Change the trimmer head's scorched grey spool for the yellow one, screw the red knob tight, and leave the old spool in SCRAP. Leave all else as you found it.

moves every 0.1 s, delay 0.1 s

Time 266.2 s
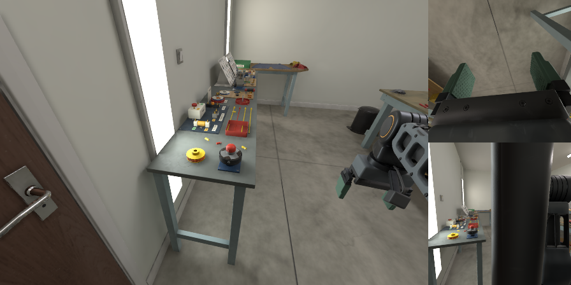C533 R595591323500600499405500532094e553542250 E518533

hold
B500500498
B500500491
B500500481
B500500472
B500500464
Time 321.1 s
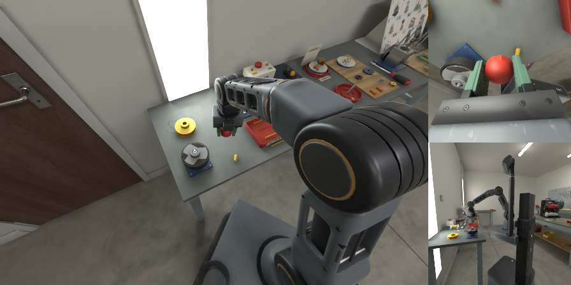C558 R514631344500600499600500498041e539541274 E527558

R522538514501514499500
R514544508500514499500
R508543505500513500500
R503534502501509500500
R501523500501505500500
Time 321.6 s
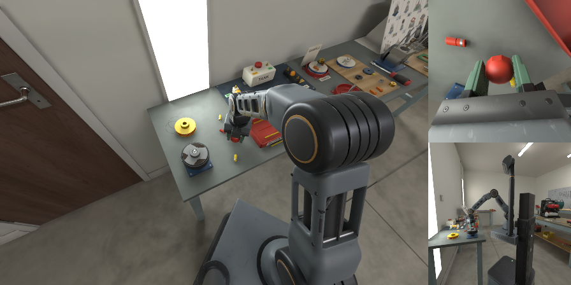C558 R522653348500600500597500474041e538548286 E527558

R500514499500503500500
R500509500
R500505500
hold
hold
R500500500
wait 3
R500500500500500500515
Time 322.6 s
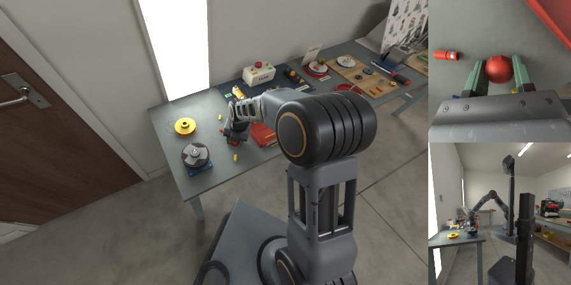C558 R522657348500600500596500471041e538550288 E527558

hold
hold
hold
hold
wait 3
R500497500
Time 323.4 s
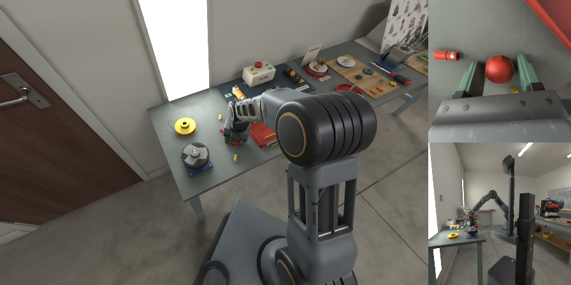C558 R522657348500600500596500471056e538550288 E527558

R500488500
R500476500500499500500
R498463499500497500500
R494454496500496500500
R487453491500495500500
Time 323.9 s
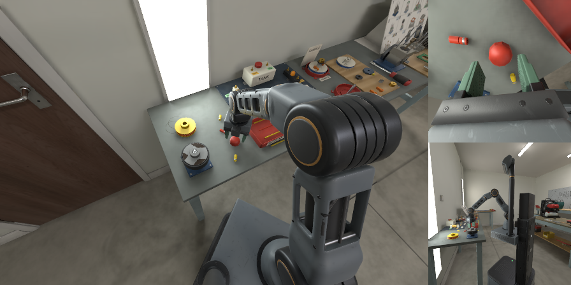C558 R520641348500600500597500475056e539544280 E527558

R477460486500494500500
R466472480500494500500
R459484476499495500500
R455494474499495500500
R454499473500494500500
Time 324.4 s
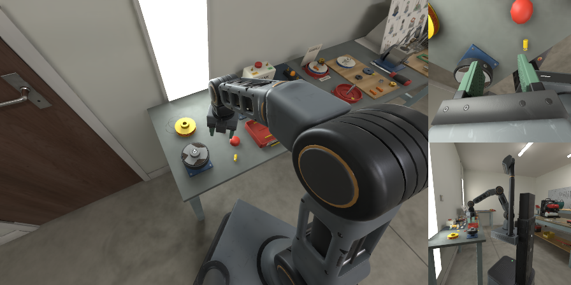C558 R502628337501600500599499485056e536540269 E527558

R455500473500494501500
R461501476499495501500
R471501483499496500500
R482501490
R493500495
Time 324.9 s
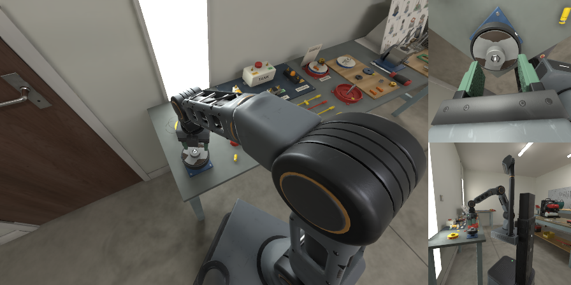C558 R483628325501600500600499494056e530540267 E527558

R499500499500500501500
hold
hold
R500504500500493500500
R500507500500486500500
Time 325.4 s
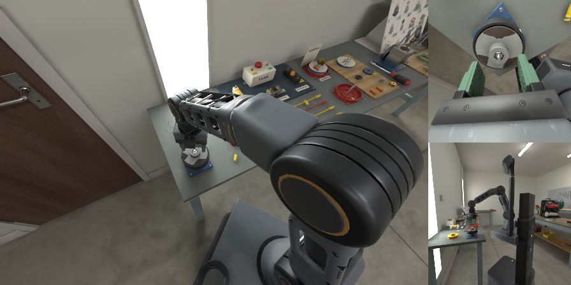C558 R483629325500600500600500498056e530540267 E527558

R500509500500484500500
R500510500500484500500
R500510500500484500500
R500509500500484500500
R500509500500484500500
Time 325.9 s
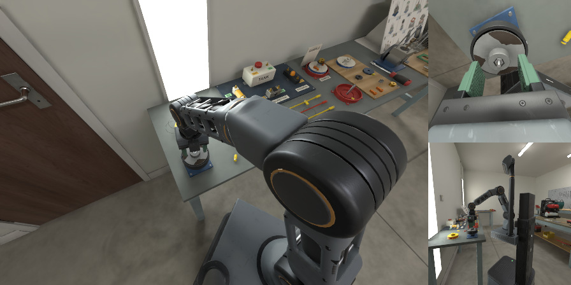C558 R483634325500600500596500529056e528541268 E527558

R500509501501485500500
R500510501500490500500
R500510500500495500500
R500506500
hold
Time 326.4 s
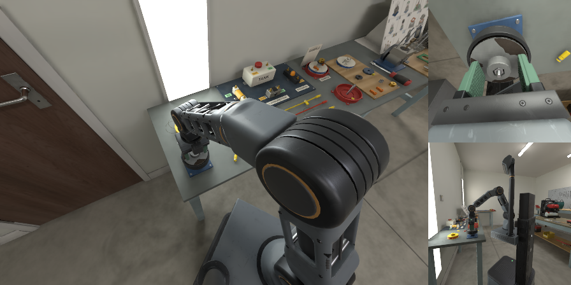C558 R483639325500600500590500544056e527542270 E527558

hold
R500500500500500500460
R500500500500500500460
R500500500500500500460
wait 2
R500500500500500500460
R500500500500500500462
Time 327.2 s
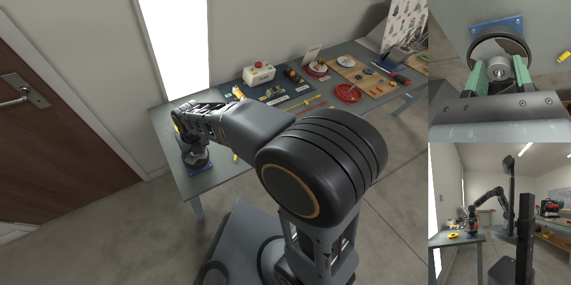C558 R483639325500600500590500544033e527543270 E527558

R501500500
hold
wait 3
R501492500
R501482500
R501475500
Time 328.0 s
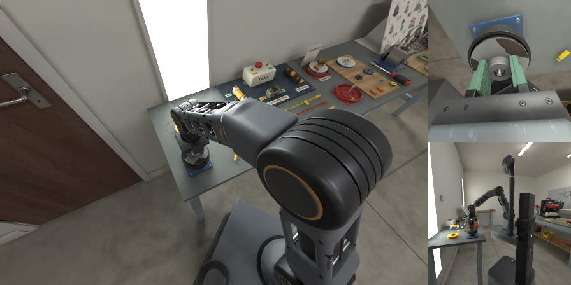C558 R483635325500600500590500544032e528542269 E527558

R501473500500501500500
R505472502500502500500
R510473505500504500500
R522480511500507500500
R535488517500509500500
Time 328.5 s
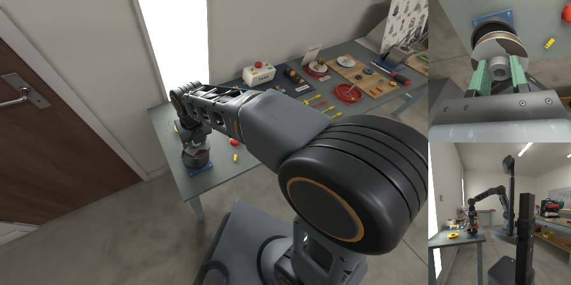C558 R488621328500600500592500538032e533539265 E527558

R543494521500510500500
R545498523500511500500
R546500524500511500500
R547500524500511499500
R547500523500512499500
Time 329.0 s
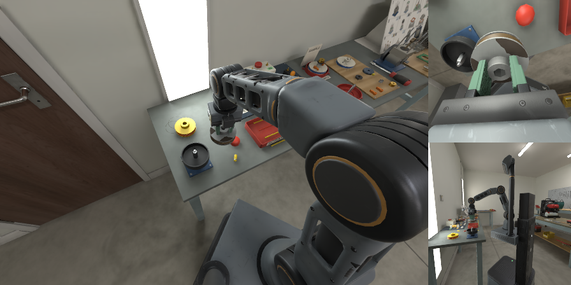C558 R513620340500600499598500518032e540538268 E527558

R547500523501511500500
R547500524501511500500
R547500524500511499500
R547500523500511499500
R546502523500511500500
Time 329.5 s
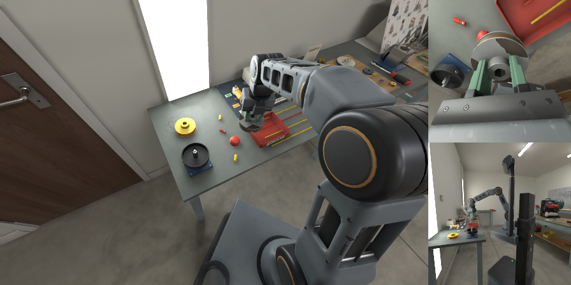C558 R539620353500600500600500496032e547541275 E527558

R544508522500511500500
R540516521500511499500
R531526516501510499500
R520533510501509500500
R510530505500507500500
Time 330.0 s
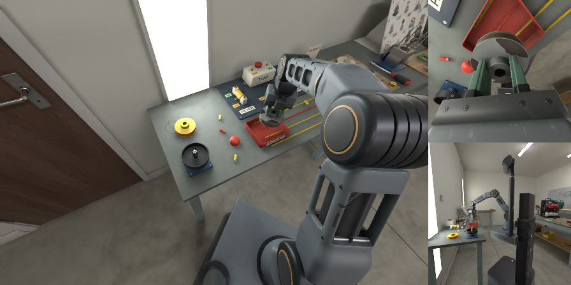C558 R558631363500600500597500476032e553547286 E527558

R503522502500505499500
R500511500
hold
hold
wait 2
R498509499
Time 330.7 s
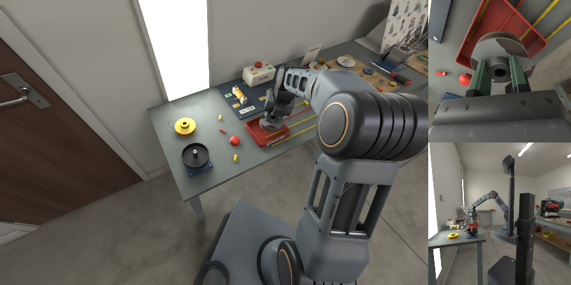C558 R559637363500600500596500472032e554549288 E527558

R496519498
R497525499
R499525499
R500519500
R500512500
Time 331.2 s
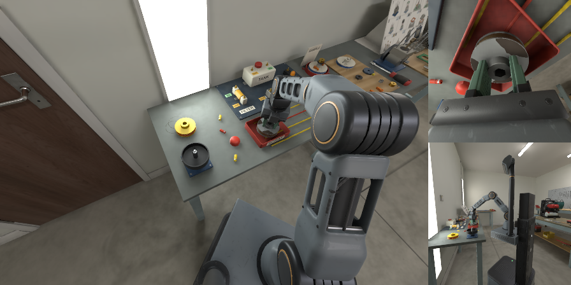C558 R557648363500600500596500472032e553552292 E527558

hold
hold
R500502500500500500524
hold
hold
hold
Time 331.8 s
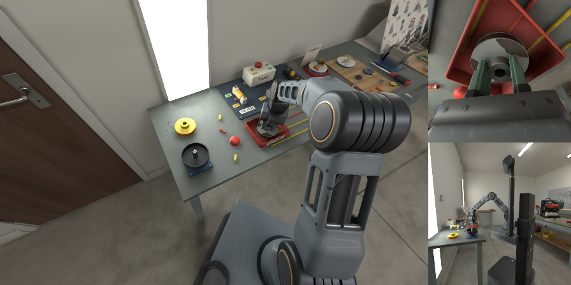C558 R557650363500600500596500472039e553553293 E527558

hold
hold
R500498500
R500490500
R499482500
